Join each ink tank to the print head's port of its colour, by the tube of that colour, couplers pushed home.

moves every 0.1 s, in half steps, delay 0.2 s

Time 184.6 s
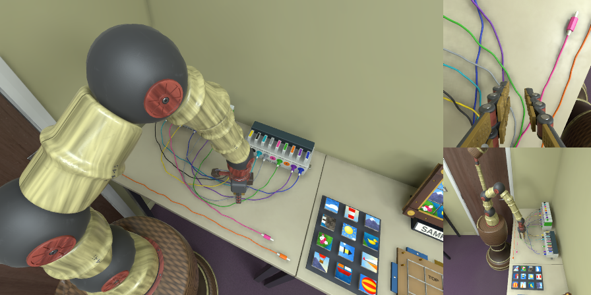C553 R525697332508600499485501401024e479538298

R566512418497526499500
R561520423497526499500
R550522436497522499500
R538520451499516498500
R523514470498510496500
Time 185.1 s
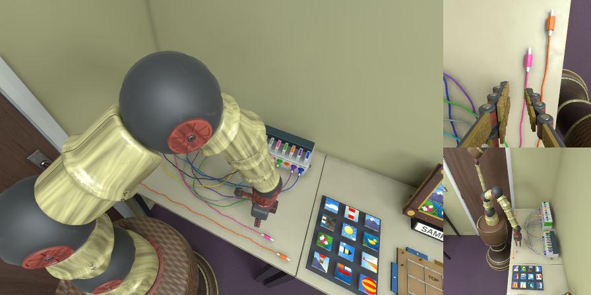C553 R543702309507600497460500408024e491541290

hold
hold
hold
hold
hold
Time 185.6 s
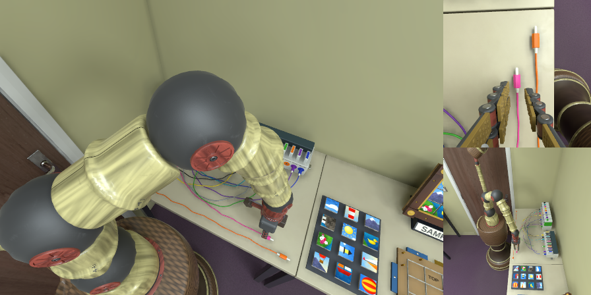C553 R546704306508600496456500410024e493543289

R499516498500502500500
R499536498
R497542499500502500500
R498536501
R497526499
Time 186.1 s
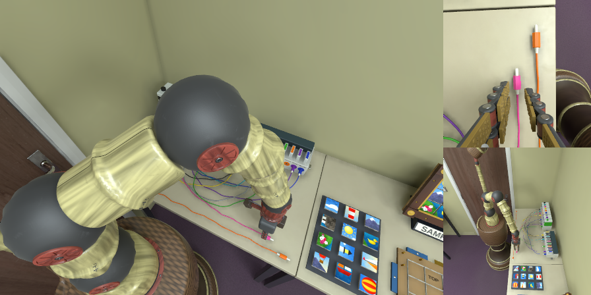C553 R546709305508600496455500410024e498548291

R496518497
R497508499
hold
hold
hold
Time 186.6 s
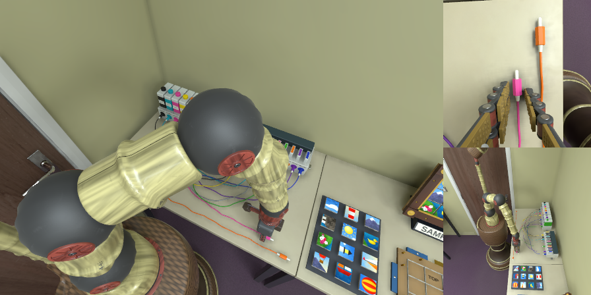C553 R546715306508600496455500411024e500551292

hold
hold
R495496498
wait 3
R498498501500502500476
hold
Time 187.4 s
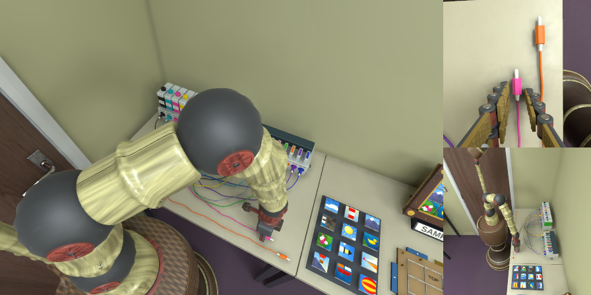C553 R546715306508600496455500411024e500551292

R497496499
hold
hold
hold
hold
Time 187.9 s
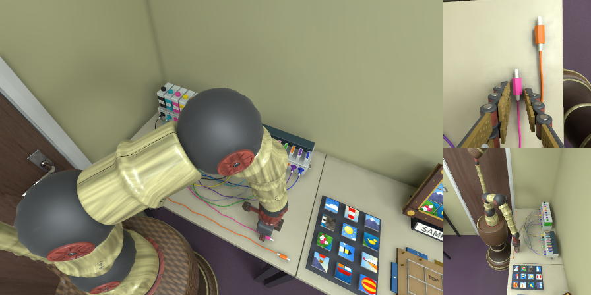C553 R546715306508600496454500411015e500551292

hold
hold
hold
hold
hold
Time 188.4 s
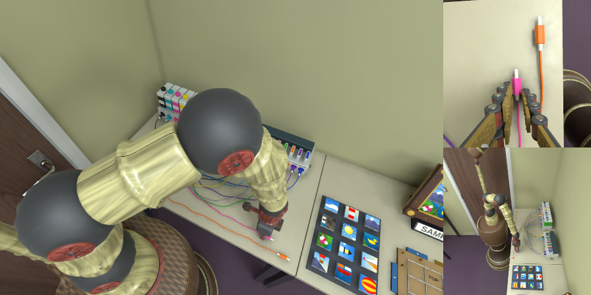C553 R546715306508600496454500411013e500551292

R500486504500494500500
R501464515500486500500
R502448526500478500500
R502446535500470500500
R505454545500464500500
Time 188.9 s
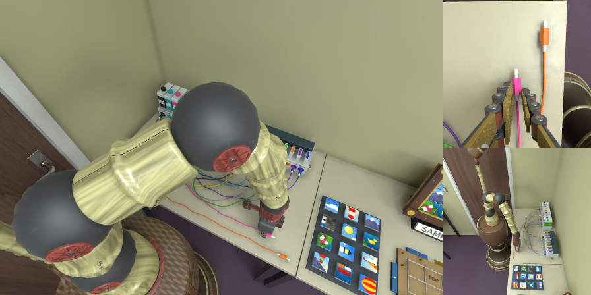C553 R546709309509600496463500407013e497547292

R506464551500462500500
R509474556501462502500
R509484561503462501500
R509492561502462499500
R509494561502464499500
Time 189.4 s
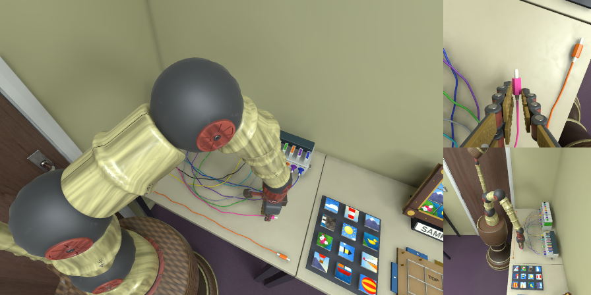C553 R549701323509600499497500400013e494544296

R507494562500464500500
R507494562500462500500
R509496561503462501500
R509496561503462501500
R509496561502462499500
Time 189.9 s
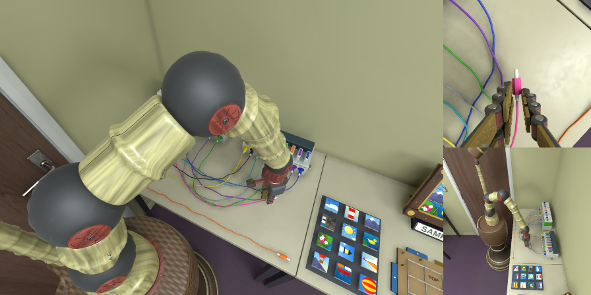C553 R552701341509600503534500406013e495546304

R507494562502464499500
R507494562502464499500
R509494561502462499500
R509496561500462500500
R510496562500462500500
